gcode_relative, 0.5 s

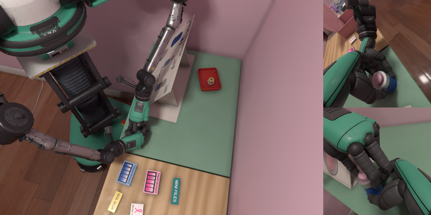R 372 103 19, -62 51 -60, 64 77 0, 31, tips 16 23 124, 24 69 126, 6 69 125, -10 43 56, -22 41 51. L 366 107 62, -1 -1 -100, -60 80 0, 39, tips 16 -17 124, 24 -71 125, 6 -72 125, -10 -41 58, -22 -41 52. Base. Camera 724 -54 939, -35 29 -89, 62 79 2

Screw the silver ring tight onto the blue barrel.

T1 G91 G1 X0.0 Y0.0 Z0.0 A0.0 B0.0 C0.0 S16.0
T2 G91 G1 X-1.0 Y1.0 Z1.2 A0.7 B-0.1 C46.0 S46.6
T2 M100 (thumb) -0.6 3.3 0.2
T2 M100 (index) 0.1 -4.5 0.1
T2 M100 (middle) 0.0 -3.7 0.1
T2 M100 (ring) 0.1 -0.1 2.2
T2 M100 (little) -0.6 0.2 2.5
